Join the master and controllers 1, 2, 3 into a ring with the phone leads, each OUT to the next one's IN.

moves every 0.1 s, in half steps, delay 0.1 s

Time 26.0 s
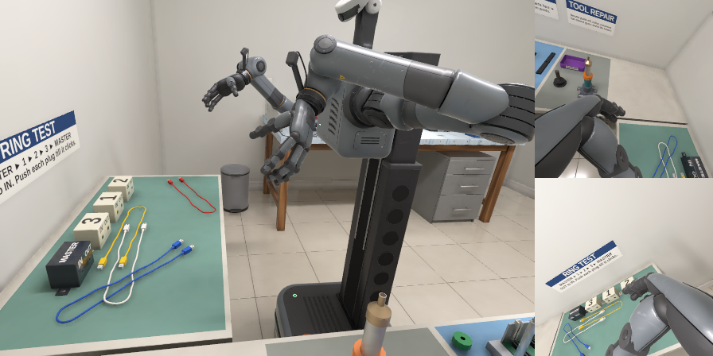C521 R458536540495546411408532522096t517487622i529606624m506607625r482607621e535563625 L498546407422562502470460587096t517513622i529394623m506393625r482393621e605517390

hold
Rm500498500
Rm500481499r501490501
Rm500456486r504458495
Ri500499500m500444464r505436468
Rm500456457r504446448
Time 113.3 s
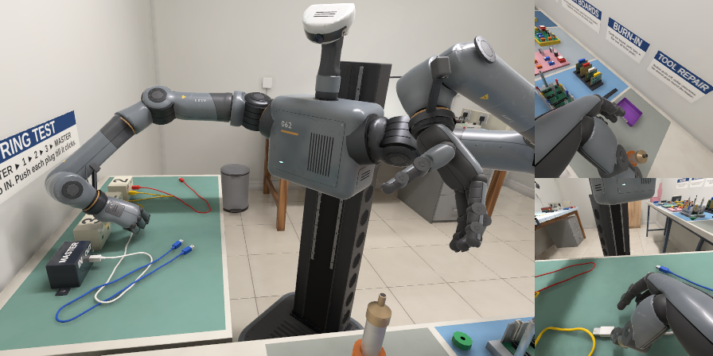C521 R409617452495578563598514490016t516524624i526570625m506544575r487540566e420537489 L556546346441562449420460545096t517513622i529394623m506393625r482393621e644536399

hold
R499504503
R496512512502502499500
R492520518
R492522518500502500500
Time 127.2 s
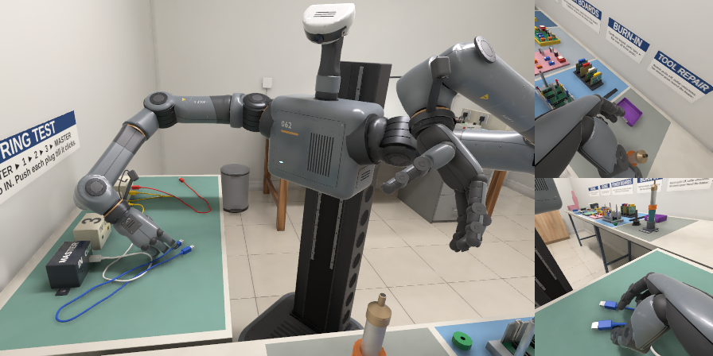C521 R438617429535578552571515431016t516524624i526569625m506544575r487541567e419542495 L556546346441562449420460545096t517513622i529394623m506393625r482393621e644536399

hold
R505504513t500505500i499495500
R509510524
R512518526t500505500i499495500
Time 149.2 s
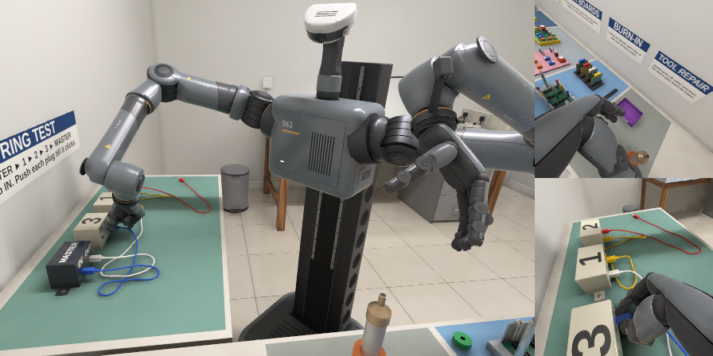C521 R395617447439579493534534588000t508541621i524557626m506545564r486543557e421522494 L556545347440562449420460545096t517513622i529394623m506393625r482393621e644537399

R501504497518474502500
R504504500516476503500
R503504501510484503500 L497500499
R502504499504494500500 L497500499
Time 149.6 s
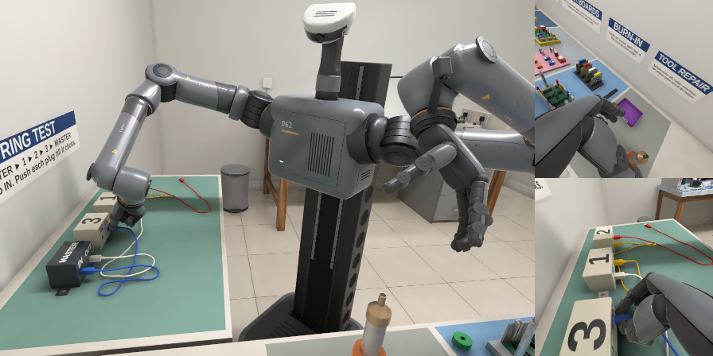C521 R395617447439579492519525595000t510539622i524557626m506545564r486543557e422521491 L556546347441562449420460545096t517513622i529394623m506393625r482393621e644537399

hold
hold
R501502497t508525489i498470484
R502498499t502509497i499489496
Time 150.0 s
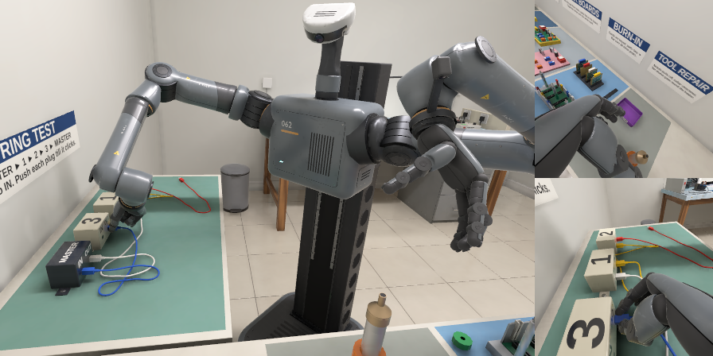C521 R395617447438578492517523596000t510539622i524557626m506545564r486543557e422521490 L556546346441562449420460545096t517513622i529394623m506393625r482393621e644536399

R511484507500502500500t500499500i500501500
R522468519501508504500t500499500i500501500
R531460537500514513500t501499500i500503500
R533464554499520520500t502497500i501505500m500500502r500499501
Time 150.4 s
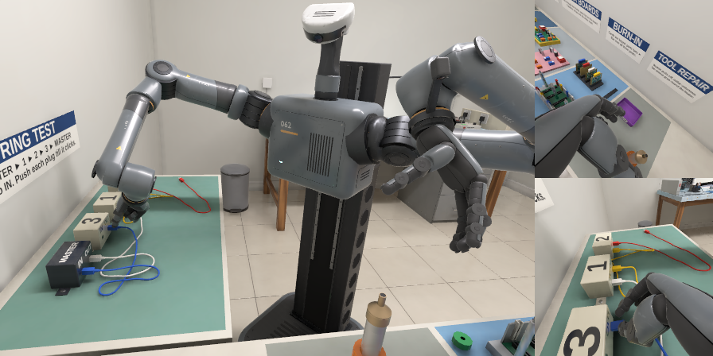C521 R398612450436577495521523595000t510537622i524557626m506545564r486543557e422519493 L556546346441563449420460544096t517513622i529394623m506393625r482393621e644536399

R530474562501522525500t504490501i501509500m500499506r500499505
R526482563502524529500t505487501i501511499m500500506
R527486573504526526500t504490501m500500506r500499505
R530488585503530520500t503494501i500504500m500500506r500499505 L500500500
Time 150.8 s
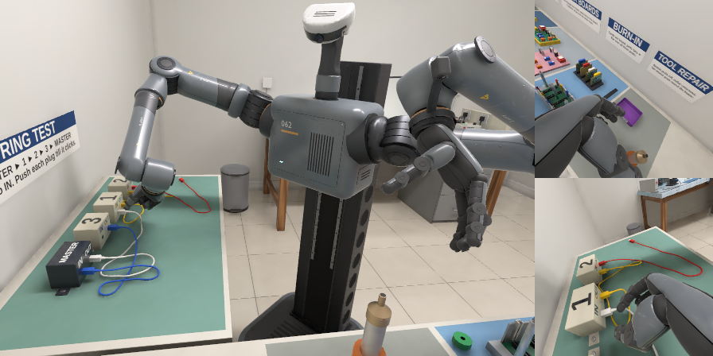C521 R404606464423563507531528591012t514527623i525567625m506544569r487542561e423517499 L556546346441562449420460545096t517513622i529394623m506393625r482393621e644536399

R530490596504532511500i500501500
R528492603503532503500r500499503e510498567
R525496606504534499500t501500500
R524500604504534499500m500500501
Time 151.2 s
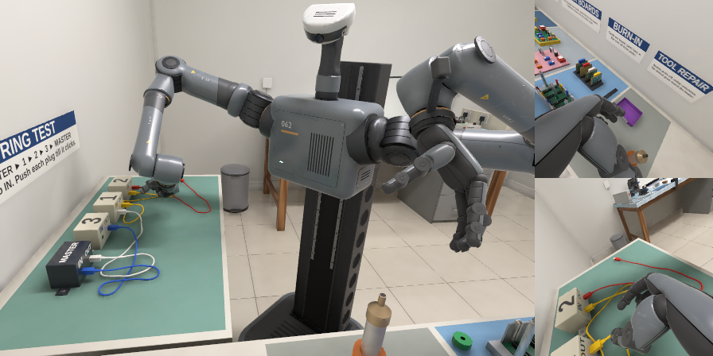C521 R411604486422557527549529582016t516523624i526569625m506544574r487540566e424516511 L556546346441562449420460545096t517513622i529394623m506393625r482393621e644536399

R523504602504534499500r500500501e524522598
R522506605503532497500e534528603
R519508606503532497500e545520596
R519512606501532497500e551512585
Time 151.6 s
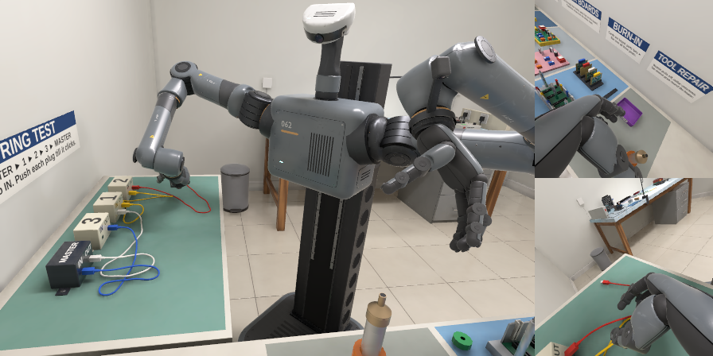C521 R416605509433558546569526568016t517524624i526569625m506544575r487540567e430520532 L556546346441562449420460545096t517513622i529394623m506393625r482393621e644536399

R516514599496532491500e560504580
R511514592492530484500e567498575
R508516584486526480500e566494563
R505518575481524479500e557488545
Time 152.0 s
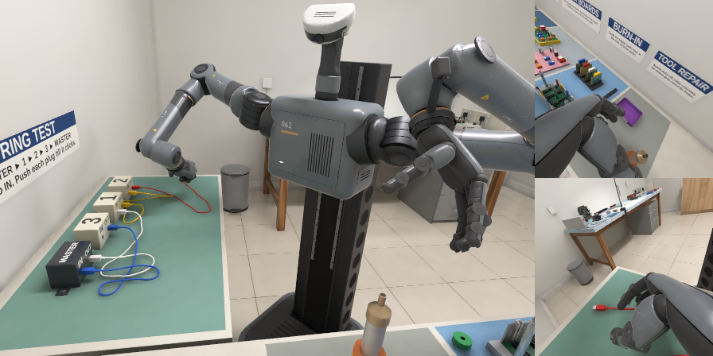C521 R420608531450565557585522549016t517524624i526569625m506544575r487540567e443522550 L556546346441562449420460545096t517513622i529394623m506393625r482393621e644537399

R502522568482522481500
R498528563486520486500
R495530544493514492500
R493528528499510496500
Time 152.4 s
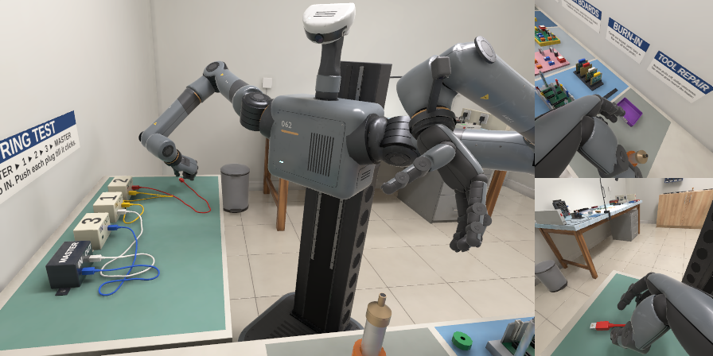C521 R421614546468577555594515532016t517524624i526569625m506544575r487540567e453520557 L556546346441562449420460545096t517513622i529394623m506393625r482393621e644536399

R496516512
hold
R502500499
hold
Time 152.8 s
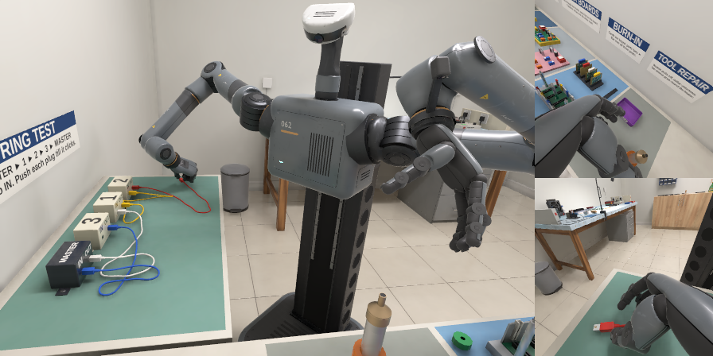C521 R420617548471578556595514529016t517524624i526569625m506544575r487540567e452520556 L556546346441562449420460545096t517513622i529394623m506393625r482393621e644536399

R499502503t500503500i500498500
R490506508t500505500i500496500
R482510515i500496500
R483518517t500504500i500495500
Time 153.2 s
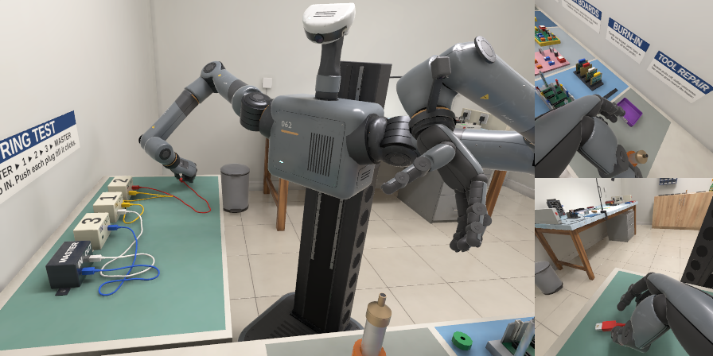C521 R419618549471577556595515529012t517527624i525567625m506544575r487540567e451520556 L556546346441562449420460545096t517513622i529394623m506393625r482393621e644536399

R486524514t500504500i500495500
R492520507498498501500t500504500i500495500
R498512501t500504500i500495500
Rt500504500i500495500
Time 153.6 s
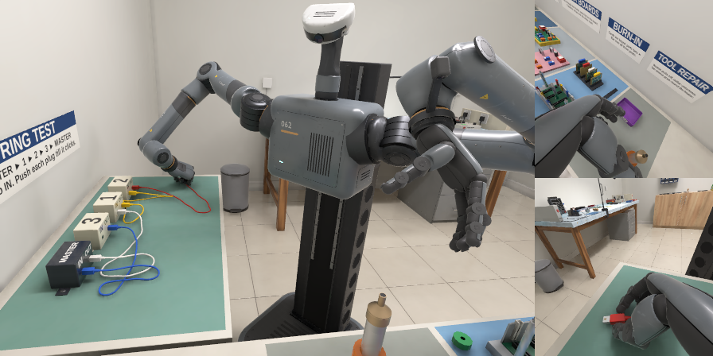C521 R417622551470578556594515530005t517531624i525561625m506544575r487540567e448520554 L556546346441562449420460545096t517513622i529394623m506393625r482393621e644536399

R500504500499500498500t499505500i499495500
Rt499506500i499494500
Rt499507499
R501506502t499505498i500495498r500500499
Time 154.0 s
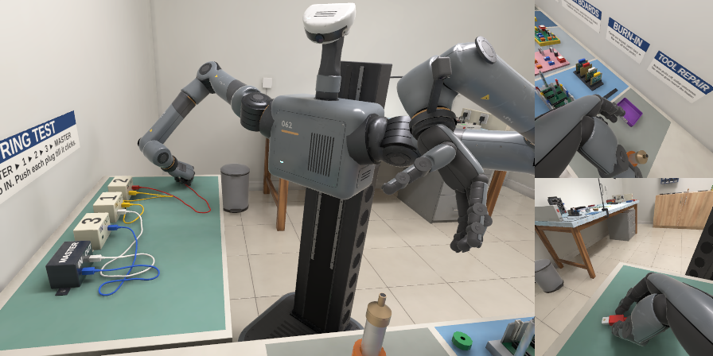C521 R417622551471578556594515529002t518532625i524558626m506544575r487540567e448520554 L556546346441562449420460545096t517513622i529394623m506393625r482393621e644536399

Rt499509497i499492496m500500497r500500497
R499504503t499510496i499491496
R499492498t499511497m500500497r500500497
R500478489502496499500m500500497r500500497
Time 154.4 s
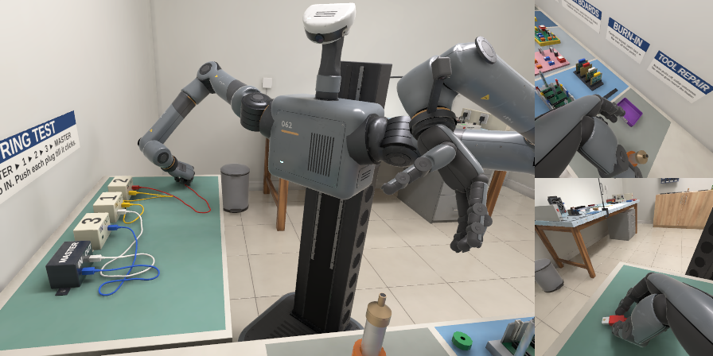C521 R417622551470578555594515530001t517533624i524556625m506544572r487540564e448520554 L556546346441562449420460545096t517513622i529394623m506393625r482393621e644536399

R503464467506488504500t502509498i500493498m500500497r500500497
R505456445510482509500t503506499i500495499m500500497r500500497
R503462428516480513500t503505499m500500497r500501498
R501474418520478518500
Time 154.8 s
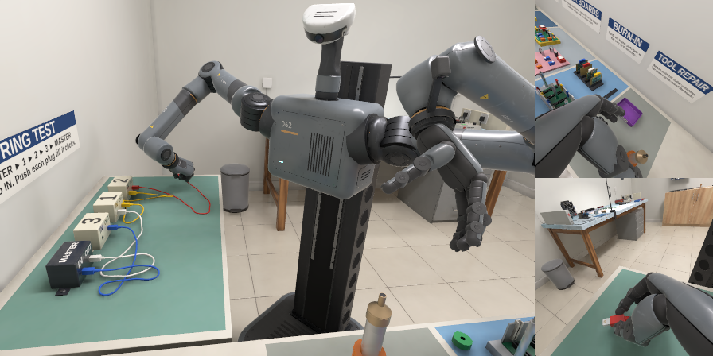C521 R417614543462573556590517540001t516533624i524558626m506544569r487540561e449520555 L556546347441562449420460545096t517513622i529394623m506393625r482393621e644536399

R499482413519476521500r500501500
R500484408516474520500
R501484401511472513500
R502486397504472505500m500500501r500500501
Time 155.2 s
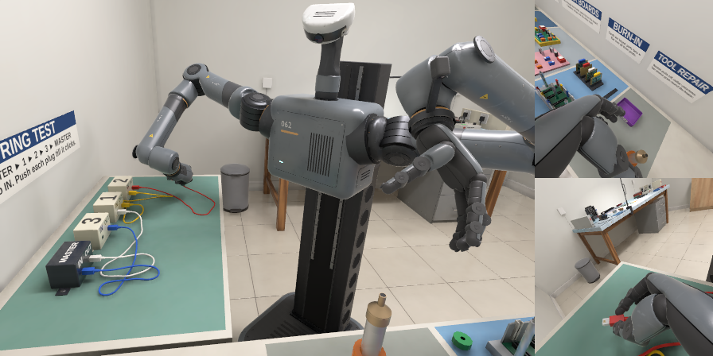C521 R416609523441559555578523559001t517533624i524558626m506544567r487541560e438522544 L556546346441562449420460545096t517513622i529394623m506393625r482393621e644536399

R499490394501472502500
R496492393500472500500
R497496394500472500500
R496498393500470500500
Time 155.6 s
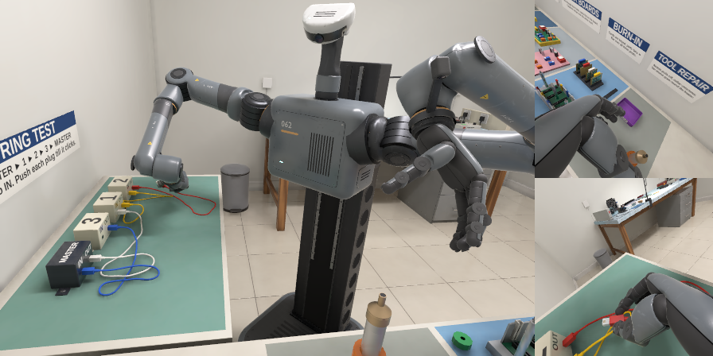C521 R415607499430557542563523574001t517533624i524558626m506544568r487541561e427525528 L556546346441562449420460545096t517513622i529394623m506393625r482393621e644536399

R495500395500470500500e475510411
R495502395500472500500e482500406
R494504393499472498500e491488397
R492506394499470496500e499484402
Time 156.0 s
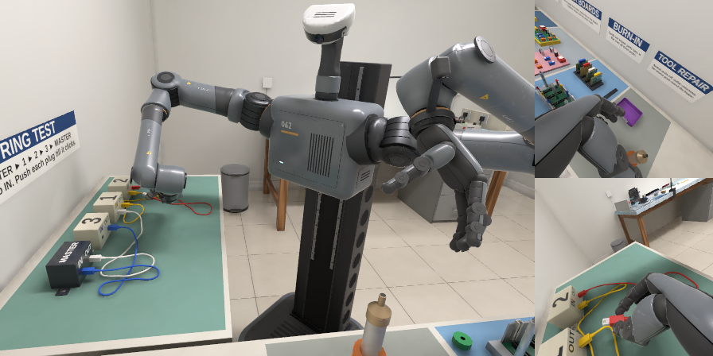C521 R413607475422558526545523586001t517533624i524558626m506544568r487541561e421528508 L556546346441562449420460545096t517513622i529394623m506393625r482393621e644537398

R488506400498472488500e504492426
R486508405497474480500t502506498i499493497e504498449
R485512414498476473500t502507498i499492497r500500499
R482516419500478470500t502508498i499491497m500500499r500500498
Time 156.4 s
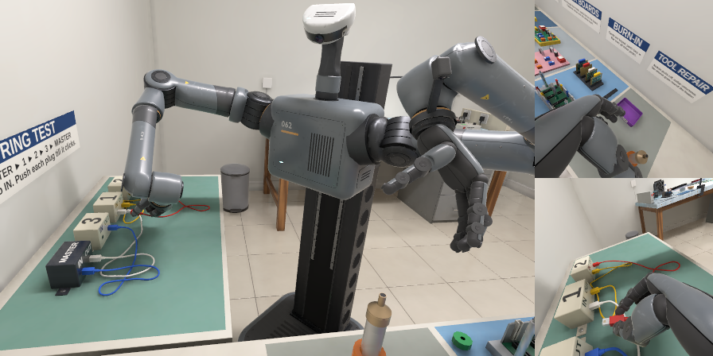C521 R411609453426566509529520594001t517533624i524557625m506544568r487541561e421526490 L556546346441562449420460545096t517513622i529394623m506393625r482393621e644536399

R478522429502478476500t502509498i499491497m500500498r500501498
R477526440501480485500t502510498m500500497r500501498
R481526460499486492500r500501498
R485522482t503510497i499490496m500501498r500501498
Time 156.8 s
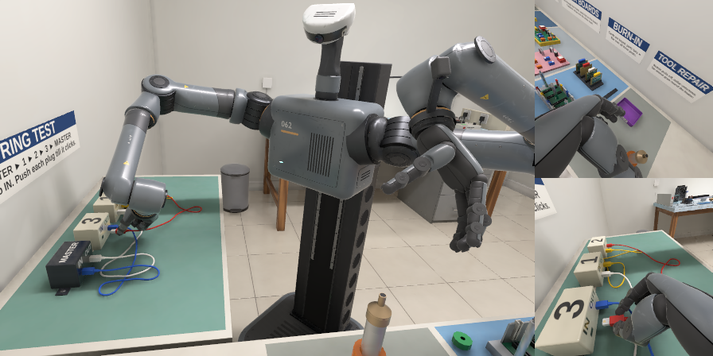C521 R407615438437577500518515597001t517533624i524557625m506544566r487542559e422529482 L556546346441562449420460545096t517513622i529394623m506393625r482393621e644536399

R492512495t503508498i499492497m500501498
R497502499500498500500t502506499i499494498m500501500
Rt502505499m500500502r500499502
Rm500499503
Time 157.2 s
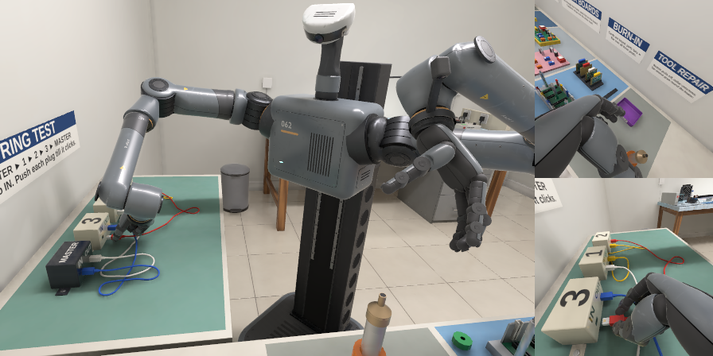C521 R405617436437578499516515598001t517533624i524557625m506545564r486543557e422531480 L556546346441562449420460545096t517513622i529394623m506393625r482393621e644536399

R499500503m500499503r500499503
R492500501496504500500
R487500500495508498500
R489498498
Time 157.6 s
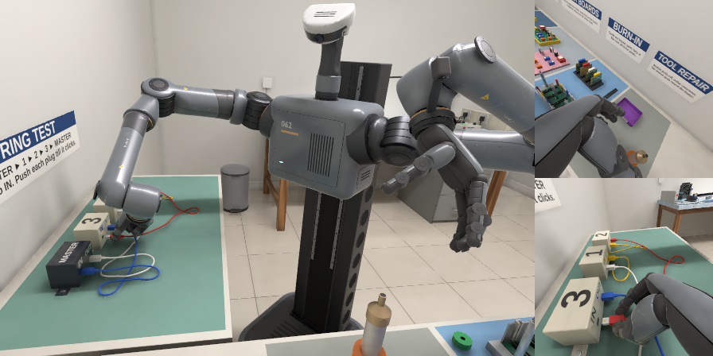C521 R404617436438578498518516597001t517533624i524557625m506544568r487542560e422531481 L556546346441562449420460545096t517513622i529394623m506393625r482393621e644536399

R490498497
R493500498
R494500500
R492500501
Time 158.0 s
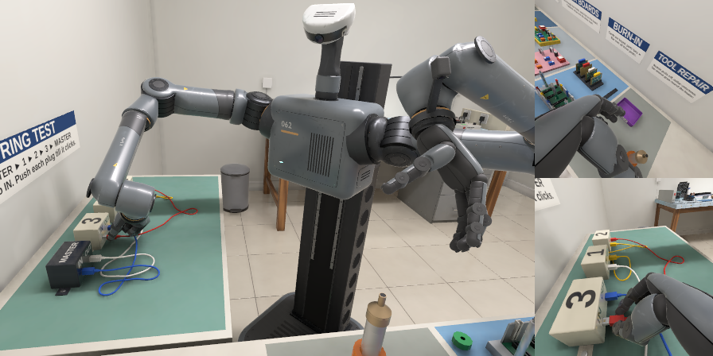C521 R402617436438579499520517597001t517533624i524557625m506544568r487542560e422531481 L556546346441562449420460545096t517513622i529394623m506393625r482393621e644536399

R491500499
hold
Rt502506498
Rt502507498i499492497
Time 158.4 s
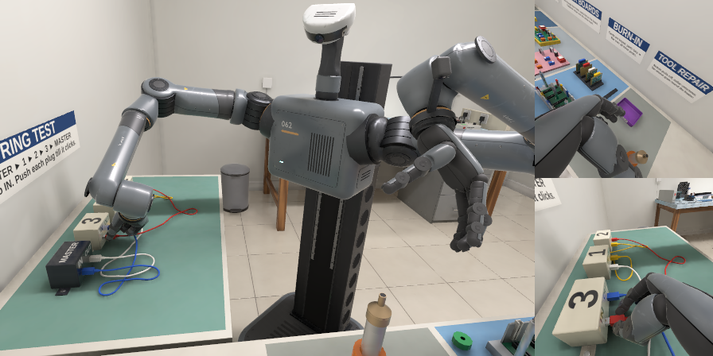C521 R401617436438579499520517597001t517533624i524557625m506544568r487542560e422531481 L556546346441562449420460545096t517513622i529394623m506393625r482393621e644536399

Rt502508498m500500499r500500499
R497500499498502501500t503512497i499487495
R497500499496506501500t504523491i498477489
R497500497494508500500t506535484i497466480m500500499r500500499
R494502496489512500500t507537481i497464477m500501498r500500498
R492502496487514500500i497463477r500501498
